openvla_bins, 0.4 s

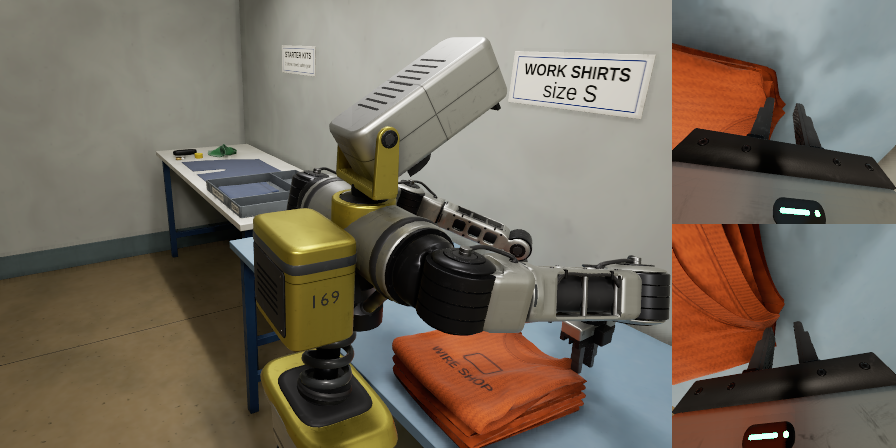R 539 305 1070, 6 92 39, 89 -23 40, 28. L 444 241 1237, 7 92 38, 89 -23 40, 28. Base. Camera 724, 2 -94 -34

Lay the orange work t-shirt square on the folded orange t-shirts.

137 127 133 130 131 121 64 136 128 132 133 130 122 64 128 128 128
